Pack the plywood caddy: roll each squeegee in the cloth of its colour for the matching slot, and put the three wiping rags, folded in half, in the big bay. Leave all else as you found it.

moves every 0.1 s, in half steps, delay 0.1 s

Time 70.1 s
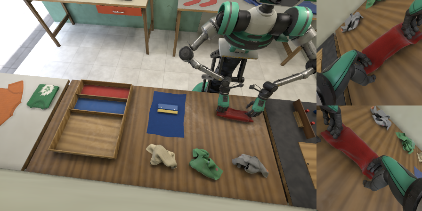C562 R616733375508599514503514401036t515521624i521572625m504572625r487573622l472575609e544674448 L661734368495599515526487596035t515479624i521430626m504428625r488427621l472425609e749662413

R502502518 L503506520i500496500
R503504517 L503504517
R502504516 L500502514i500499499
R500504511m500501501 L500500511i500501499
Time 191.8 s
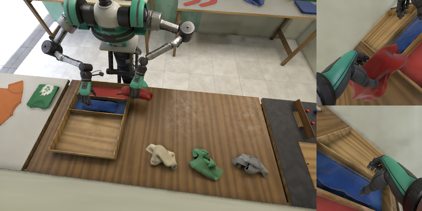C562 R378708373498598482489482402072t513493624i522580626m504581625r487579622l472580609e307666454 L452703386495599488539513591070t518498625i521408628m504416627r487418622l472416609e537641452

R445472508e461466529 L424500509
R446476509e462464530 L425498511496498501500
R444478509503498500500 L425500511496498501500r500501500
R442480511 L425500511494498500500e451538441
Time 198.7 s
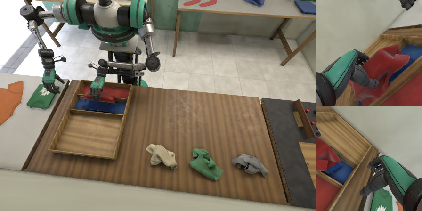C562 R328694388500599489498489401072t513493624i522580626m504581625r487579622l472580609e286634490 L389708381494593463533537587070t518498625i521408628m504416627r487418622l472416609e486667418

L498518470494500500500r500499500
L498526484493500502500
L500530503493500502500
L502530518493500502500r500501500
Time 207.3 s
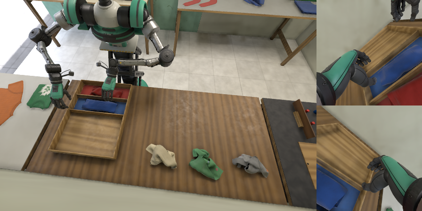C562 R350698359505599487500487401054t515512624i521580625m504581626r487582622l472584609e298655459 L413702374491598480528522594054t515487624i521417626m504418625r487418622l472416609e509660425

R536506457499498496500e529510459 L540494413507498504500t500501500e513476496
R535506461m500501500 L537494410507498504500m500499500e506476491
R531506463 L534492408506496503500e497480489
R528506469499498499500 L533494409506496503500
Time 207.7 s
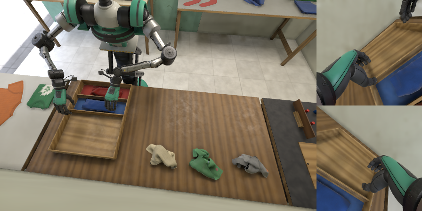C562 R357700350507599487500487401055t515512624i521582625m504582625r487582622l472584609e304658451 L421701356490598485525517595055t515488624i521418626m504418625r487418622l472416609e510655423

R521504476497498497500 L527496418506498503500
R515504484 L523498430
R511500489 L516498446501498501500
R507500493499500499500 L511500463501498501500
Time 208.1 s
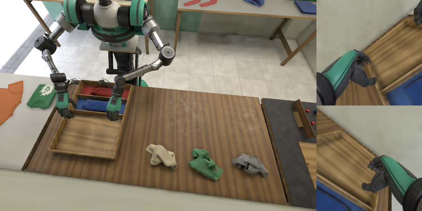C562 R361701346508599486501486401055t515512624i521582625m504582625r487582622l472584609e307659447 L425701341488599488524514596055t515488624i521418626m504418625r487418622l472416609e507654420

L505498480
L501498493
L500498500500500500500
hold
hold
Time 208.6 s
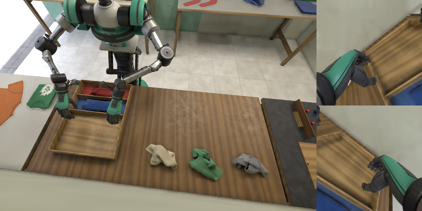C562 R361701346509599486501486401055t515512624i521582625m504582625r487582622l472584609e308659447 L426700338488599489524514596055t515488624i521418626m504418625r487418622l472416609e506654420

hold
B500504500
B501511500
B502520500
R508498500 B503529500
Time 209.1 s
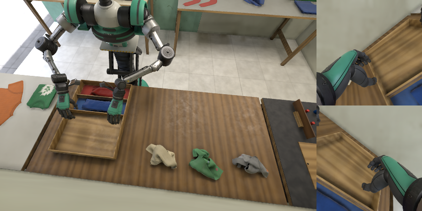C562 R364701345509599486501486401055t515512624i521582625m504582625r487582622l472584609e312659447 L429700338489599489524514596055t515488624i521418626m504418625r487418622l472416609e510654419

B503537500
B504544500
B504549500
B505555500
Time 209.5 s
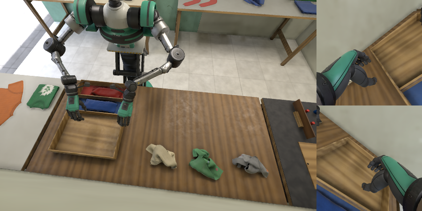C562 R382701342509599486501486401055t515512624i521582625m504582625r487582622l472584609e329659443 L447700334488599489524514596055t515488624i521418626m504418625r487418622l472416609e527654415

B505560499
B505564499
B505567500
B506569500
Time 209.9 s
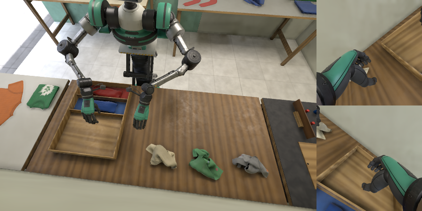C562 R407701337509599486501486401055t515512624i521582625m504582625r487582622l472584609e354659438 L472701329488599489524514596055t515488624i521418626m504418625r487418622l472416609e552654410

B506569500
B506568500
B506567500
B506565500
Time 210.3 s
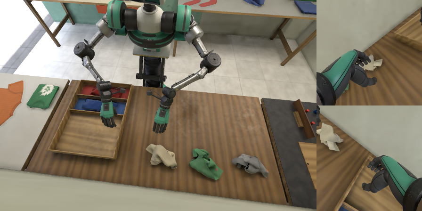C562 R435701331509599486501486401055t515512624i521582625m504582625r487582622l472584609e382659433 L500700324488599489524514596055t515488624i521418626m504418625r487418622l472416609e580654405

B505562500
B504557500
B504551499
L496498501 B504544500
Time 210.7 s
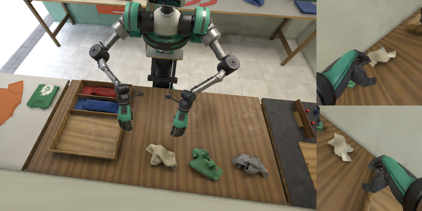C562 R459701326508599486501486401055t515512624i521582625m504582625r487582622l472584609e405659428 L524701319488599489524514596055t515488624i521418626m504418625r487418622l472416609e603654400

B504538500
B503530500
B502522500
B501513500
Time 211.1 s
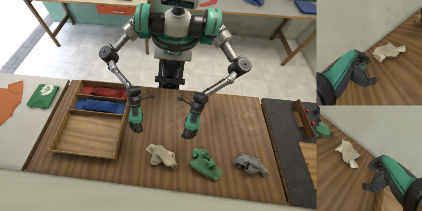C562 R472701324508599486501486401055t515512624i521582625m504582625r487582622l472584609e418659426 L537701316488599489524514596055t515488624i521418626m504418625r487418622l472416609e616654397

B500506500
hold
hold
hold
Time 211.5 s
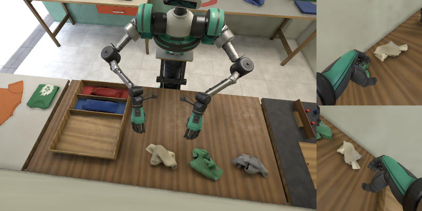C562 R472701324509599486501486401055t515512624i521582625m504582625r487582622l472584609e419659425 L537700316488599489524514596055t515488624i521418626m504418625r487418622l472416609e617654397

hold
Lt500499500
L496502501497500500500t500494500i500505500m500506500r500506500l500506500
L489508503493498502500t500488500i500511500m500512500r500512500l500511500
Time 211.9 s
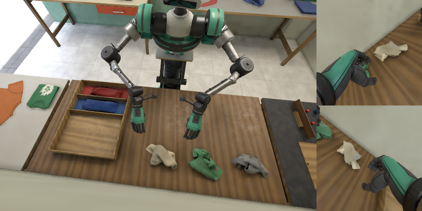C562 R473701324509599486501486401055t515512624i521582625m504582625r487582622l472584609e419659425 L537701316488599488524515596053t515487624i521419626m504419625r487419622l472417609e617654397

L482514504487498502500t500488500i500512500m500512500r500512500l500511500
L479518505484498502500t500499500i500502500m500501500r500505500l500505500
L473524505482496502500t500492499i500505499m500502500r500504500l500504500
L468528505476496502500t500498500m500503500
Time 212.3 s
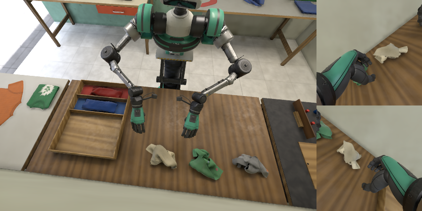C562 R473701324509599486501486401055t515512624i521582625m504582625r487582622l472584609e419659425 L533704316487597478522525594036t515478624i521427626m504427625r487429622l472427609e616658398

L462532505475496503500t500495499i500506499m500503499
L459532505475496503500t501489498i500509499m500505499
L459532505475496503500t500499500i500499500m500501500
L458532503473496502500t500493499i500502500m500502500
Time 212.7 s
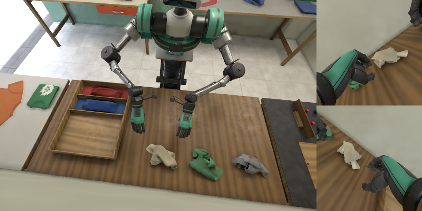C562 R473701324509599486501486401055t515512624i521582625m504582625r487582622l472584609e419659425 L524710317486591461519542589019t516468623i521436625m504432625r487432622l472429609e610667400

L456532502473496502500t499506501i500496501m500500501e459540508
L452530503475496503500e452536506
L446530501476496502500e444538506
L438530498475496500500e431538508
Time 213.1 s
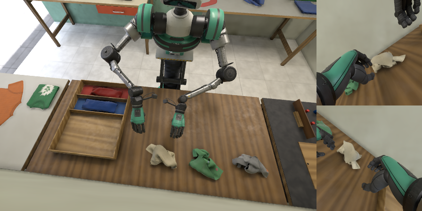C562 R473701324509599486501486401055t515512624i521582625m504582625r487582622l472584609e419659425 L515716317485582445516557581026t515473624i521432625m504432626r487432622l472429609e601675402

L435532495475496500500e422534505
L436532491475496503500e418526507
L450534485476496502500
L464534482477496500500
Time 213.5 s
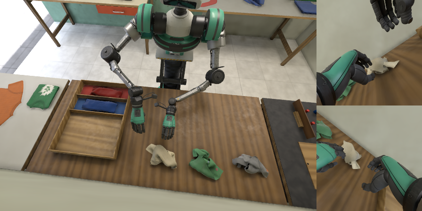C562 R473701324509599486501486401055t515512624i521582625m504582625r487582622l472584609e419659425 L502723314486571431513570570027t515474624i521432626m504432626r487432622l472429609e584681403

L480532478486498500500
L488528475
L495520476499500501500
L498514482
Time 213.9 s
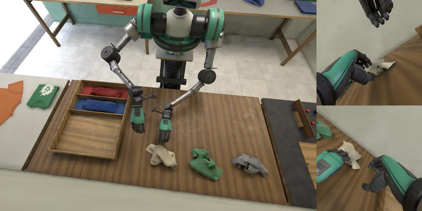C562 R473701324509599486501486401055t515512624i521582625m504582625r487582622l472584609e419659425 L499728309486566426512575565027t515474624i521432626m504432626r487432622l472429609e574681404

L498508490
hold
hold
hold
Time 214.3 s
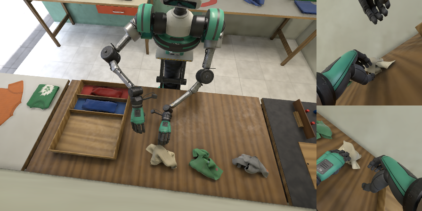C562 R473701324509599486501486401055t515512624i521582625m504582625r487582622l472584609e419659425 L498729308486566426512575565027t515474624i521432626m504432626r487432622l472429609e572680404

L501502499t500503501i500497500m500497500r500497500l500498500
L500504497t500506500i500495500m500494500r500494500l500495500
L497506497497500500500
L499508496
L498508493497500500500
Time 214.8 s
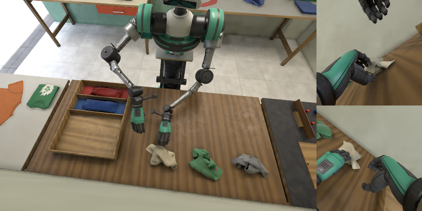C562 R473701324509599486501486401055t515512624i521582625m504582625r487582622l472584609e419659425 L498730307486565426512576564037t514479624i521427626m504427626r487426622l472425609e570680404

L497506492497500500500
L497504489
L497502486
L498502484t501501501
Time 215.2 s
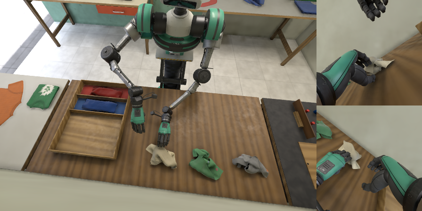C562 R473701324509599486501486401055t515512624i521582625m504582625r487582622l472584609e419659425 L498731305486564425512577563037t515479624i521427626m504427626r487426622l472424609e565679404

L498502484
L498502487t501502501
L498500487
L500500492t500504501
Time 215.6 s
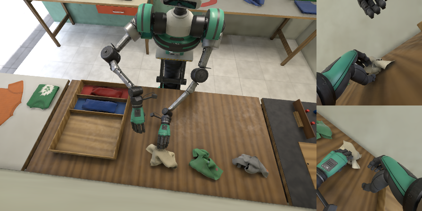C562 R473701324509599486501486401055t515512624i521582625m504582625r487582622l472584609e419659425 L497732302486564425512576563035t515477624i521427626m504427626r487426622l472424609e561677404

L500500494t500505501
L500502497t499505500
hold
Lt499505500
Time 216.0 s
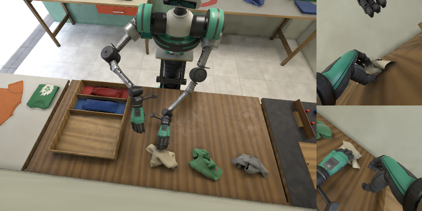C562 R473701324509599486501486401055t515512624i521582625m504582625r487582622l472584609e419659425 L497731301486564425512577563036t516478625i521427626m504427626r487426622l472424609e559677404

Lt499505500
hold
Lt500500501i500503500m500503500r500503500l500502500
L501502499503500500500t500497501i500506500m500506500r500505500l500505500
L501504499506500500500i500505500r500505500
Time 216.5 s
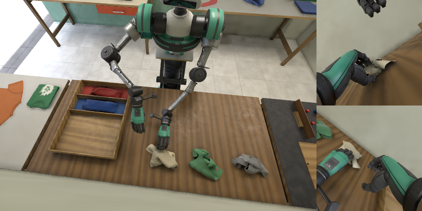C562 R473701324509599486501486401055t515512624i521582625m504582625r487582622l472584609e419659425 L497732301486565425512576564032t515477625i521430626m504429626r487428622l472426609e560677404

L504504499507500498500t500498500i500502500m500501500r500507500l500506500
L503502500507500498500t500491498i500505499m500503499r500508500l500507500
L503502500507500498500t499499500i500501500m500501500r500501500l500501500
L501502499507500498500m500501500
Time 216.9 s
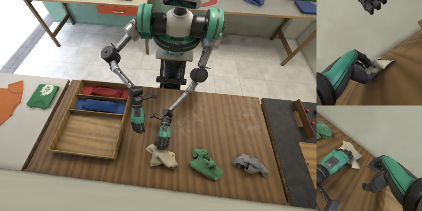C562 R473701324509599486501486401055t515512624i521582625m504582625r487582622l472584609e419659425 L498732301487569429512573568021t515470624i521435625m504433625r487436622l472433609e562677403

Li500498500r500496500
hold
Lt500503500l500499500
hold
Lt500498500i500502500m500503500r500503500l500503500
L500496503t500496500i500504500m500505500r500506500l500505500
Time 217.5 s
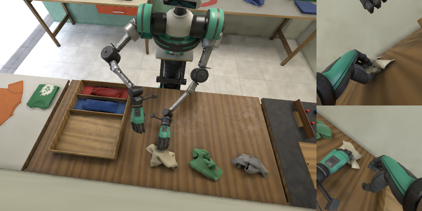C562 R473701324509599486501486401055t515512624i521582625m504582625r487582622l472584609e419659425 L498733301487570430513571569024t515472624i521433625m504433625r487433622l472431609e562677403

L502494507m500505500l500505500
L502494507t500496500i500504500m500505500r500506500l500506500e520500494
L502494507t500497500i500504500m500505500r500506500l500506500e517498494
L502494507t500497500i500504500m500505500r500506500l500506500
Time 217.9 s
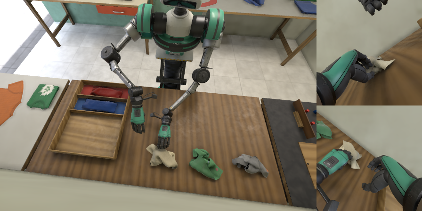C562 R473701324509599486501486401055t515512624i521582625m504582625r487582622l472584609e419659425 L498732302487570430513571569013t515467624i521438625m504439626r487440622l472438609e565677402

L500494508t500496500i500504500m500506500r500506500l500506500
L500496508i500504500m500506500r500506500l500506500
L502494507t499496500i500504500m500506499r500506500l500506500
L502496507t499496500i500505500m500506499r500506500l501506500
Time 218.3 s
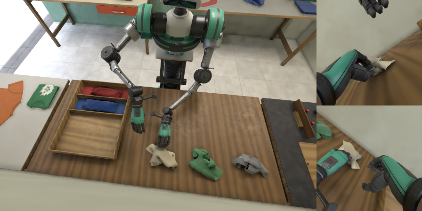C562 R473701324509599486501486401055t515512624i521582625m504582625r487582622l472584609e419659425 L498731304487570430513571569004t515463624i521443625m504447626r487448622l472445610e568678402

L500496506t500496500i500505500m500505500r500506499l501506500
L501498504t500496500i500505500m500504500
Lt500495500i500506500m500504500
Lt500494500i500506499
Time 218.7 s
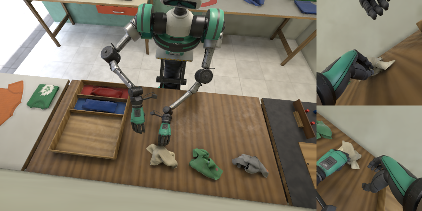C562 R473701324509599486501486401055t515512624i521582625m504582625r487582622l472584609e419659425 L499730304487570430513571569000t515462625i521447626m504450626r487453621l473451610e570678402

Lt500492499i500507498
Lt500489497m500504498
Lt502477491i498513495m501508496
Lt503466483i497519491m501511494
Lt504464481i497521490
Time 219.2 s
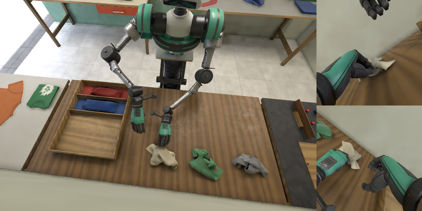C562 R473701324509599486501486401055t515512624i521582625m504582625r487582622l472584609e419659425 L499731304487570430513571569000t515459625i521447626m504452626r487453621l473451610e570678402

hold
hold
Lt504468483
hold
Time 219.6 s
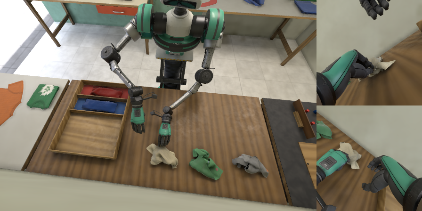C562 R473701324509599486501486401055t515512624i521582625m504582625r487582622l472584609e419659425 L499731304487570430513571569000t515456624i523446627m503452626r487453621l473451610e570678402

hold
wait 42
R496498501500500497500 L503492500
R490498502501500493500 L507482498500502500500
R484498502503502486500 L511472500
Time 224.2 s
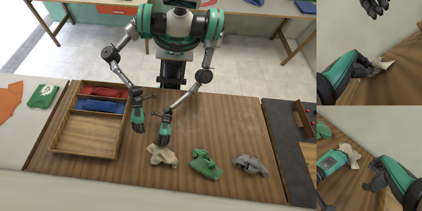C562 R472701324510598486501486401055t515512624i521582625m504582625r487582622l472584609e419659426 L499730304487570430513571569000t515455624i523446627m503452626r487453621l473451610e571678402

R483498503503502483500 L517464500500502500500
R477496503503502477500 L521456501500502500500
R476496505504502473500 L525446503500504500500
R476496505504502473500 L527442504e561484489
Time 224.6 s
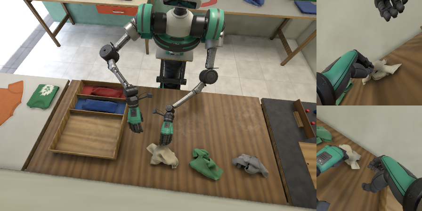C562 R469700324523596488498488401055t515512624i521582625m504582625r487582622l472584609e416659430 L502722304486570430514571569000t515455624i523446627m503452626r487453621l473451610e581677400

R479496505504502473500 L530440504500504500500
R480494503502502472500 L531442505
R483494503502502472500 L534440505500504500500
R483496506502502472500 L534440508500504500500
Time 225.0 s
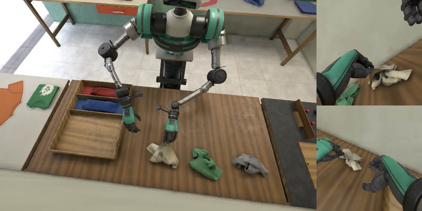C562 R465699325542590489495491401055t515512624i521582625m504582625r487582622l472584609e413659434 L509710305484571431515571569000t515455624i523446627m503451626r487453621l473451610e593674399

R483496506501502470500 L535440509500504500500e558474498
R486496506501502470500 L536438512500504500500e555470498
R487494504501502473500 L536436512500504500500e552470501
R490494504501500473500 L530436512500504500500e547472501
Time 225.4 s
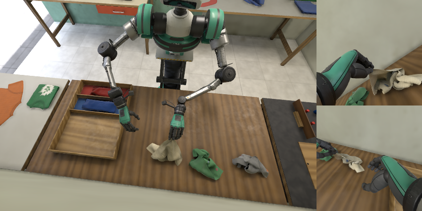C562 R463698326559580490492493401055t515512624i521582625m504582625r487582622l472584609e412660437 L516698308483571431518571568000t515454624i523446627m503451627r487453621l473451610e605668398

R493498504501500473500 L524436512500504500500e541472501
R497498503501500476500 L519436515500504500500e534472500
R500496503501502482500 L516432515e531470500
R500498503501502484500 L514434517500504500500e528470500
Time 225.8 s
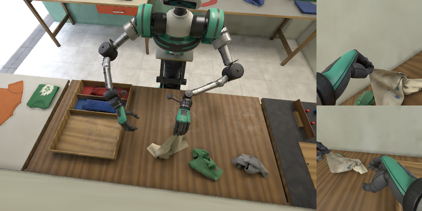C562 R462697327572568490491495401055t515512624i521582625m504582625r487582622l472584609e412663439 L521685310481571432519571568000t515454624i523446627m503451627r487453621l473451610e612663398

R501496501500500483500 L512432517e525470500
R501498501500500483500 L512432517500504500500e524468498
R501498501501500484500 L510432518
R501500501501500484500 L510432518500504500500
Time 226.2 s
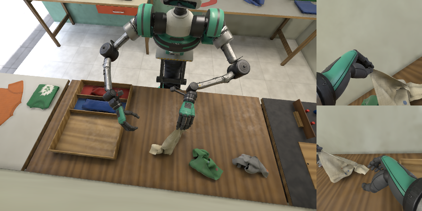C562 R463696327579560490489497401055t515512624i521582625m504582625r487582622l472584609e413665440 L523671314479571432521571567000t515454624i523446627m503451627r487453621l473451610e617656398

R501496501500500486500 L506430517
R503498503500502486500 L504430516500502500500
R504498501500502486500 L503430514500502500500e510466496
R504500501501500487500 L503430514499504501500e510464496
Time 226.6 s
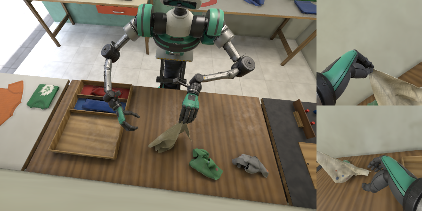C562 R463695327585551489489498401055t515512624i521582625m504582625r487582622l472584609e415668441 L524657317478570433522571567000t515454624i523446627m503451627r487453621l473451610e620650398

R504498501501500490500 L503430511e507468496
R504500501500500492500 L503432511497502500500e504472496
R506498500500500492500 L500428511496502501500e503470494
R506500500500500492500 L500430511496502501500
